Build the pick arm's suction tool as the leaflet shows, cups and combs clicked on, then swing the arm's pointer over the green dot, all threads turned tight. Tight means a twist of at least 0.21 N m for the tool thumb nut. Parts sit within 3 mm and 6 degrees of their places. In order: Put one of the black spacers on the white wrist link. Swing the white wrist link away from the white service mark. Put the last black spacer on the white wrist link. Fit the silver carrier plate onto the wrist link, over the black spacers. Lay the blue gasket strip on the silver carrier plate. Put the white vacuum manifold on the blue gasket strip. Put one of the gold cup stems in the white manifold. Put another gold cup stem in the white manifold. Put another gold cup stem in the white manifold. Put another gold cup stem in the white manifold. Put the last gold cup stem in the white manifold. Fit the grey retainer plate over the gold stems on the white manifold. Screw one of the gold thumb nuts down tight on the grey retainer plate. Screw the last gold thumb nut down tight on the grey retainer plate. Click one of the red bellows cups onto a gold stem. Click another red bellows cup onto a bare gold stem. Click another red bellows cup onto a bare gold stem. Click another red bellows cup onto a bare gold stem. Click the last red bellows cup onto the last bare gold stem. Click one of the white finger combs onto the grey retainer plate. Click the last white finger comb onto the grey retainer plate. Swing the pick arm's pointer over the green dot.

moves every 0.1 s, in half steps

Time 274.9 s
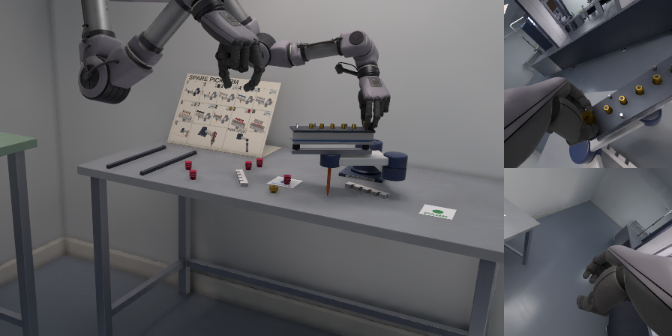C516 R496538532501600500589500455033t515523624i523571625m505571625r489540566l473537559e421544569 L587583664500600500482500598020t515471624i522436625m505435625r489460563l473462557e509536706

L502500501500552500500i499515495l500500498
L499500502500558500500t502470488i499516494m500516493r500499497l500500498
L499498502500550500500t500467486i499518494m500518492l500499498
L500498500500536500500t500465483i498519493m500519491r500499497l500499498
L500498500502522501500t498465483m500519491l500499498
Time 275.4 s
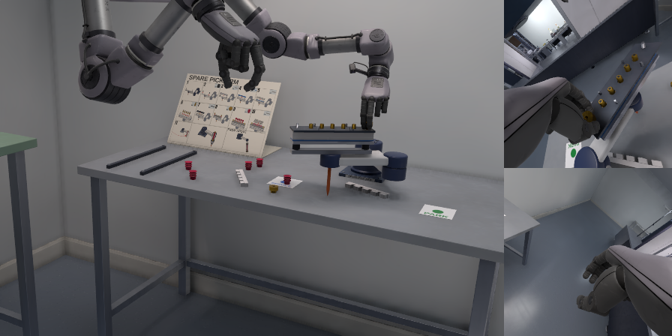C516 R496538532501600500589499455033t515523624i523571625m505571625r489540566l473537559e421545569 L587583664500600499530501595016t520468623i522437625m505436625r488459558l473461553e519527700

L500498500502512501500t497466483r500499498l500499498
L500498500500506500500t496468485
Lt496469486i499517493m500517492r500499499l500499499
Lt495471487i499516494m500516493
Lt494472488i499515494
Lt493473489i499515495m500515494
Lt493474489i499514495
Lt494480493i499511497m500511496
Lt498493498i500504499m500504499
Lt501500500i500499500m500500499
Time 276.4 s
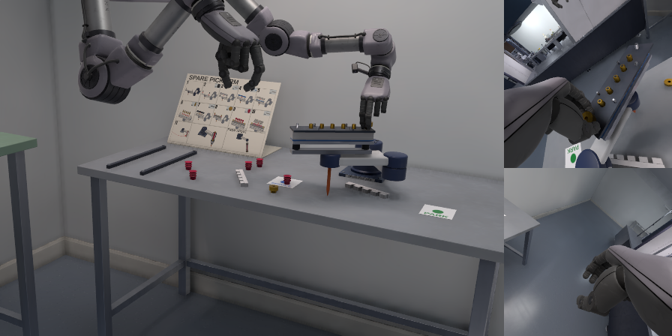C516 R496538532501600500589500455033t515523624i523571625m505571625r489540566l473537559e421544569 L587583664500600499534501594018t520469624i522437625m505436625r488457556l472460551e521526698

hold
Lt499500500i500499500m500499500
Lt499501500
Lt499503500i500498500m500497500
Lt497507500i501494500m500494500r500501503l500501502
Lt495507500r500501505l500502505
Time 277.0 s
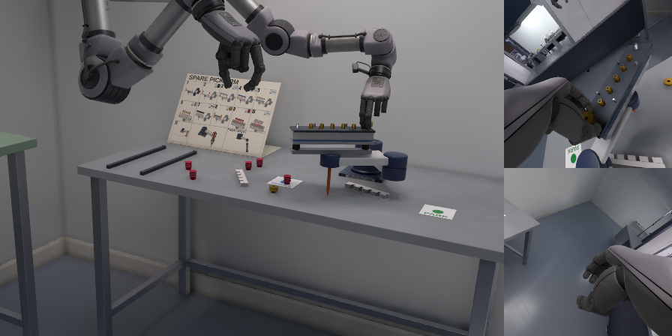C516 R496538532501600500589499455033t515523624i523571625m505571625r489540566l473537559e421544569 L587583664500600500535500594024t521472624i522434625m505432625r488457556l472460551e521526698

Lt496504500i500497500m500498500r500501506l501502506
Lt497501500r500501506l500501505
Lm500501500r500501505l500500503
Ll500500502
Lr500501502
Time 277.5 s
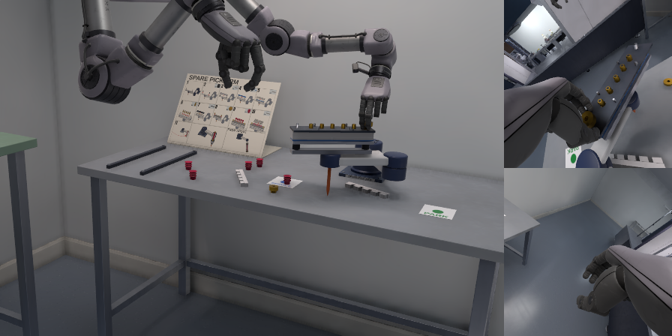C516 R496538532501600500589499455033t515523624i523571625m505571625r489540566l473537559e421544569 L587583664500600500535500594033t515477624i523430625m505429625r489459565l473462559e521526698

hold
L500500500500494500500
L500502500500466500500
L500502500500434500500
L496502500500420500500
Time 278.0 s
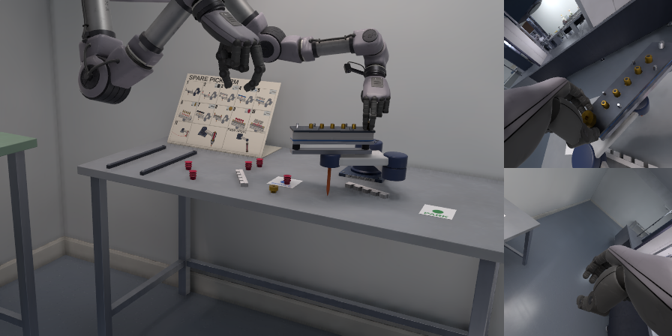C516 R496538532501600500589500455033t515523624i523571625m505571625r489540566l473537559e421544569 L587583664500600500503500600032t515477624i523430625m505429625r489460566l473462559e515531703

L498500499500422500500
L501500498498450499500
L501500498498482499500
hold
Lt500499500i500502500m500502500
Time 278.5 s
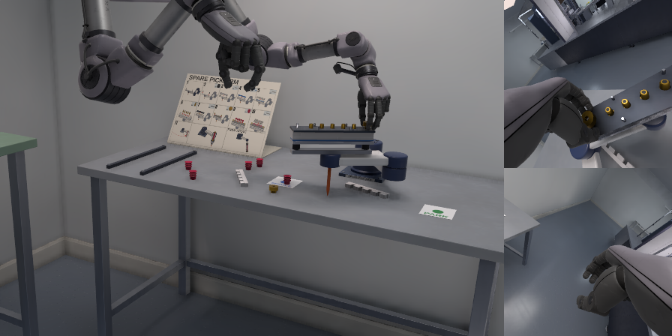C516 R496538532501600500589499455033t515523624i523571625m505571625r489540566l473537559e421544569 L588583664500600500473500596032t515477624i523430625m505429625r489460566l473462559e506538707

L499500502t500496500i500505500m500505500
Lt500492500m500505500
Lt500491500i500505500m500505500
L500500500t500497500i500503500m500500499
Lt501488496i499507498m500507497r500500499
Lt503473490i499515495m500515494r500500497l500500498
Lt504462482i498521492m500520491
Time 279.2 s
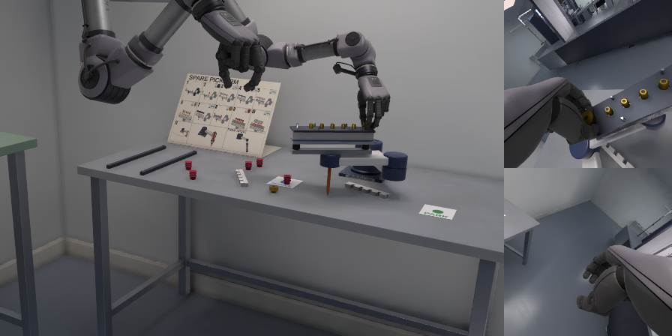C516 R496538532501600500589499455033t515523624i523571625m505571625r489540566l473537559e421544569 L587583664500600500473500596022t515471624i522435625m505434625r489460565l473462559e506538707

L500500500500504500500r500500497l500500497
L500500500500526500500t505462482i498521492m500520491r500500497
L500500500500552500500l500500498
L500500500500564500500r500500497l500500498
L497500501500564500500t502464483m500519492l500500498
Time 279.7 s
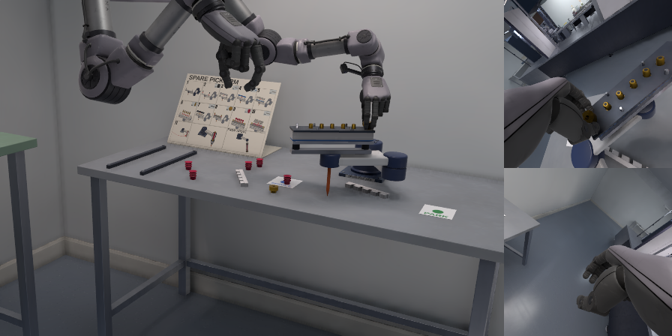C516 R496538532501600500589499455033t515523624i523571625m505571625r489540566l473537559e421545569 L588583664500600500505500600018t520470624i522436625m505437624r489460560l473462555e513533704

L497500501500550500500t499465484m500516493r500499497l500499498
L499500502500534500500t496466484i498520492l500499498
L502498501502522501500t495468485i499518493m500515493r500499498l500499498
L502498501502512501500t494470487i499517494r500499499
L502498501500506500500t493471487m500514494r500499499l500499499
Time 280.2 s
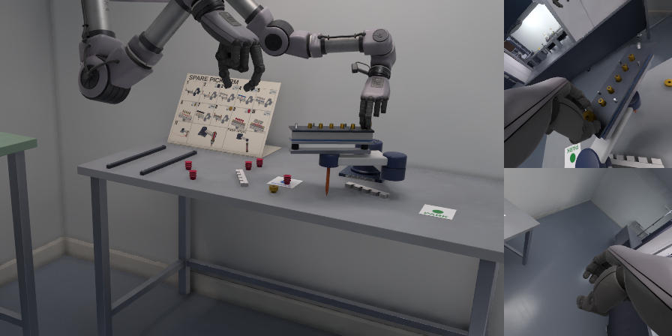C516 R496538532501600500589499455033t515523624i523571625m505571625r489540566l473537559e421545569 L587583664500600500534500594016t522468623i522437625m505437625r488459557l473461552e521526698

Li499516494r500499499
Lt492472488r500499499l500499499
Lt492473489
Lt492473489i499515495m500514494
Lt491474489
Lt493480493i499511497m500510496
Lt498493498i500504499m500504499
Lt501500500i500500499m500501500
Lt501500500i500499500m500499500
L503500499t499501500
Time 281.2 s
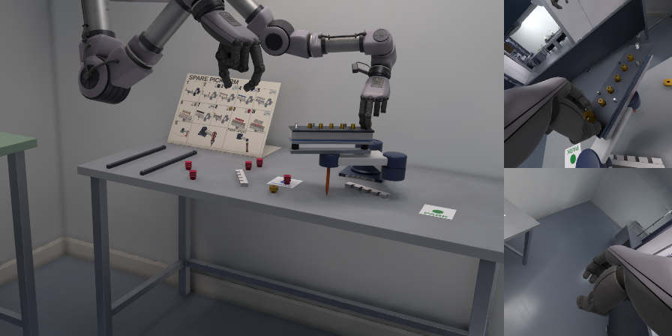C516 R496538532501600500589499455033t515523624i523571625m505571625r489540566l473537559e421544569 L587583664500600499535501594020t522470624i522435625m505435626r488457556l472460551e521526698

Li500499500
Lt499503499i500498499m500498499
Lt497506500i501495500m500494500r500501503l500501502
Lt495507500i500495500m500494500r500502506l500501504
Lt495504500i500497500m500497500r500503507l500501504
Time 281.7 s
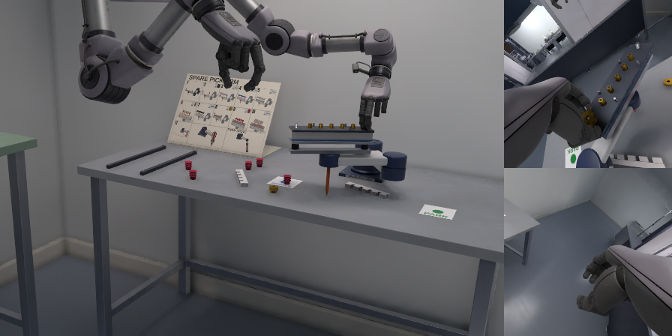C516 R496538532501600500589499455033t515523624i523571625m505571625r489540566l473537559e421544569 L587583664500600500535501594032t518477624i523430625m505429625r488459560l473461554e521525698

Lt497501500r500501506l500501505
Lm500501500r500500504l500501504
Lt499499501r500500503l500501504
hold
hold
hold
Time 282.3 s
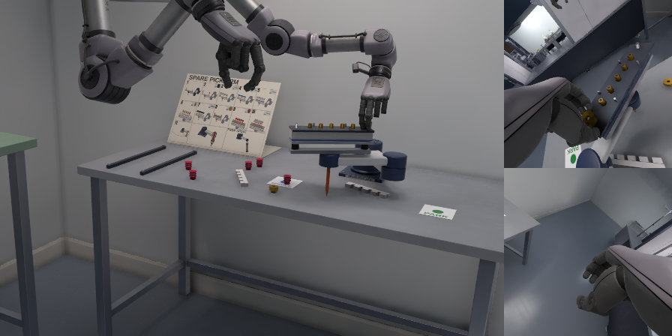C516 R496538532501600500589499455033t515523624i523571625m505571625r489540566l473537559e421544569 L587583664500600500535501594032t515476625i523429625m505430625r489460566l473462559e521525698

L499498502501496498500
L497498501501470498500
L497500501500440500500
L496500500499428502500
L498498499500426500500
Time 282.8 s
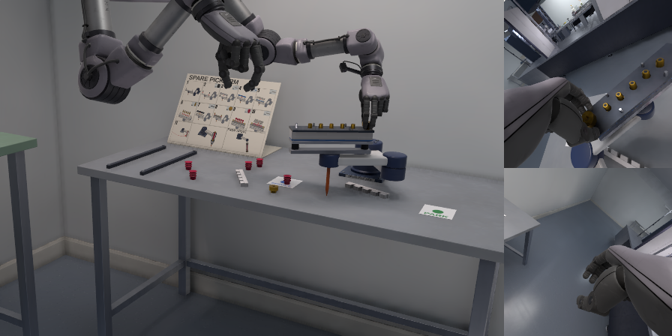C516 R496538532501600500589500455033t515523624i523571625m505571625r489540566l473537559e421544569 L587582664500600500492499600032t515476625i523429625m505430625r489460566l473462559e512534705

L501498498498426499500
L498500499498432499500
L498500499498458499500
hold
L502500501500498500500
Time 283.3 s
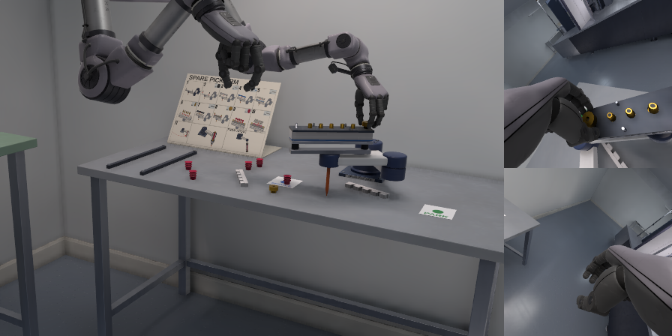C516 R496538532501600500589499455033t515523624i523571625m505571625r489540566l473537559e421544569 L587582664500600499454501589032t515476625i523429625m505430625r489460566l473462559e501541708

L500500500t500498500m500501501
Lt500495500i500503501m500505501
Lt500495500i499507501m500505500
Lt500495500m500506499
Lt500500499i499505500m500503500
